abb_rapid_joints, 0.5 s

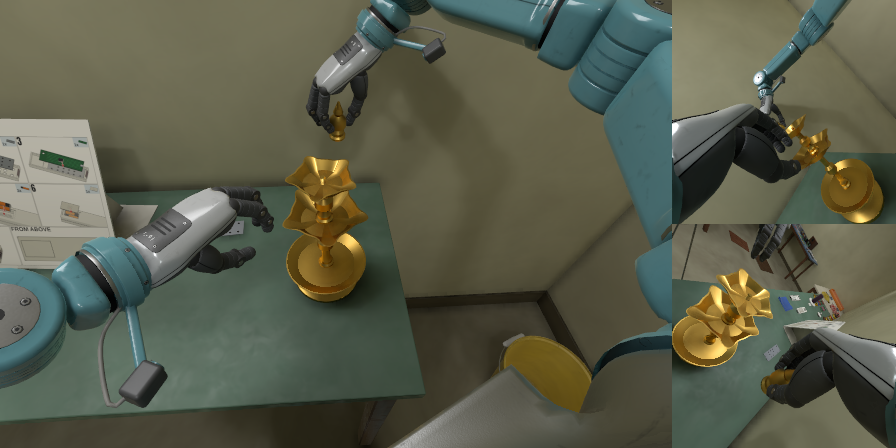R joints 106 48 -95 70 124 -70 -71, 584 -273 271, 16 -4 -99, 10 100 -3, 22, tips 15 26 124, 21 63 126, 4 64 126. L joints 121 27 -126 133 164 37 -59, 402 -61 269, 28 -52 -81, -38 71 -59, 24, tips 15 -28 124, 21 -66 125, 4 -66 125. Torso joints 300. Base. Head -28 49. Camera 140 -36 573, 58 -31 -75, -46 -89 0
T_ROB_R: MoveAbsJ [106.2,47.9,-95.2,69.5,124.1,-70.3,-70.6], vmax, fine, tool0;
T_ROB_R: g_MoveTo 22.0;
T_ROB_R: Set_thumb [15.4,26.2,124.3];
T_ROB_R: Set_index [21.2,62.8,125.5];
T_ROB_R: Set_middle [3.6,63.7,125.8];
T_ROB_L: MoveAbsJ [120.9,27.4,-126.4,132.7,164.0,36.8,-58.8], vmax, fine, tool0;
T_ROB_L: g_MoveTo 23.7;
T_ROB_L: Set_thumb [15.3,-27.5,124.2];
T_ROB_L: Set_index [21.2,-66.0,125.5];
T_ROB_L: Set_middle [4.4,-66.4,125.1];
Set_torso [300.2];
Set_base [0.0,0.0,0.0];
Set_head [-27.7,48.8];

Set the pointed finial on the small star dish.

T_ROB_R: MoveAbsJ [108.0,42.5,-90.8,63.5,127.2,-87.5,-86.4], vmax, fine, tool0;
T_ROB_R: g_MoveTo 7.6;
T_ROB_R: Set_thumb [16.4,43.5,119.8];
T_ROB_R: Set_index [20.2,52.6,122.2];
T_ROB_R: Set_middle [4.2,56.0,123.0];
T_ROB_L: g_MoveTo 23.9;
T_ROB_L: Set_thumb [15.3,-27.7,124.2];
T_ROB_L: Set_index [21.2,-65.6,124.9];
T_ROB_L: Set_middle [4.1,-65.9,125.0];
